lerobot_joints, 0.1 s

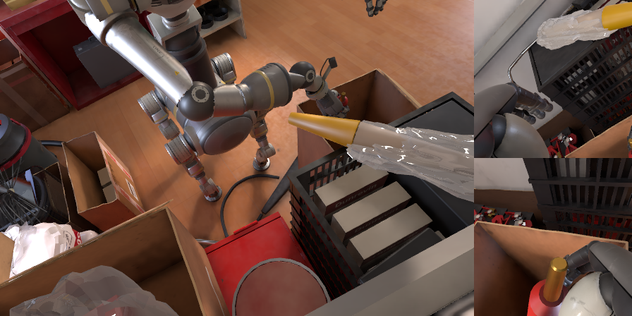R joints 84 -9 -101 74 -148 50 -47, 523 304 697, -25 70 -67, 88 -12 -45, 33, tips 13 15 104, 18 59 105, 4 62 105, -10 57 102, -24 56 92. L joints 39 49 27 142 62 -115 27, 494 336 997, 0 0 -100, -100 0 0, 81, tips 13 10 103, 18 -89 104, 3 -90 105, -11 -90 102, -24 -88 86. Torso joints 148. Camera 998 -222 1446, -55 16 -82, 51 84 -17
{"right_j1.pos": 84.2, "right_j2.pos": -9.4, "right_j3.pos": -101.3, "right_j4.pos": 74.4, "right_j5.pos": -148.0, "right_j6.pos": 50.0, "right_j7.pos": -46.5, "right_grip.pos": 41, "right_thumb_x.pos": 12.9, "right_thumb_y.pos": 14.8, "right_thumb_z.pos": 104.4, "right_index_x.pos": 17.6, "right_index_y.pos": 58.8, "right_index_z.pos": 105.5, "right_middle_x.pos": 4.3, "right_middle_y.pos": 61.9, "right_middle_z.pos": 105.5, "right_ring_x.pos": -10.5, "right_ring_y.pos": 56.6, "right_ring_z.pos": 102.3, "right_little_x.pos": -23.5, "right_little_y.pos": 55.6, "right_little_z.pos": 91.9, "left_j1.pos": 39.1, "left_j2.pos": 49.2, "left_j3.pos": 27.1, "left_j4.pos": 142.3, "left_j5.pos": 62.4, "left_j6.pos": -114.6, "left_j7.pos": 27.3, "left_grip.pos": 100, "left_thumb_x.pos": 12.6, "left_thumb_y.pos": 10.3, "left_thumb_z.pos": 103.3, "left_index_x.pos": 17.7, "left_index_y.pos": -89.0, "left_index_z.pos": 104.3, "left_middle_x.pos": 3.4, "left_middle_y.pos": -89.5, "left_middle_z.pos": 105.3, "left_ring_x.pos": -10.6, "left_ring_y.pos": -90.1, "left_ring_z.pos": 102.1, "left_little_x.pos": -23.6, "left_little_y.pos": -87.9, "left_little_z.pos": 85.7, "t1.pos": 148.2}

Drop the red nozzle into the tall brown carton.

{"right_j1.pos": 82.9, "right_j2.pos": -9.3, "right_j3.pos": -100.8, "right_j4.pos": 72.9, "right_j5.pos": -148.2, "right_j6.pos": 48.1, "right_j7.pos": -49.0, "right_grip.pos": 23, "right_thumb_x.pos": 13.9, "right_thumb_y.pos": 48.9, "right_thumb_z.pos": 92.4, "right_index_x.pos": 16.8, "right_index_y.pos": 38.7, "right_index_z.pos": 98.5, "right_middle_x.pos": 4.4, "right_middle_y.pos": 49.2, "right_middle_z.pos": 100.8, "right_ring_x.pos": -10.4, "right_ring_y.pos": 52.4, "right_ring_z.pos": 100.6, "right_little_x.pos": -23.4, "right_little_y.pos": 56.4, "right_little_z.pos": 91.8, "left_j1.pos": 39.2, "left_j2.pos": 49.2, "left_j3.pos": 27.2, "left_j4.pos": 142.3, "left_j5.pos": 62.5, "left_j6.pos": -114.7, "left_j7.pos": 27.3, "left_grip.pos": 100, "left_thumb_x.pos": 12.6, "left_thumb_y.pos": 10.3, "left_thumb_z.pos": 103.3, "left_index_x.pos": 17.7, "left_index_y.pos": -89.0, "left_index_z.pos": 104.3, "left_middle_x.pos": 3.4, "left_middle_y.pos": -89.5, "left_middle_z.pos": 105.3, "left_ring_x.pos": -10.6, "left_ring_y.pos": -90.1, "left_ring_z.pos": 102.1, "left_little_x.pos": -23.6, "left_little_y.pos": -87.9, "left_little_z.pos": 85.7, "t1.pos": 148.0}
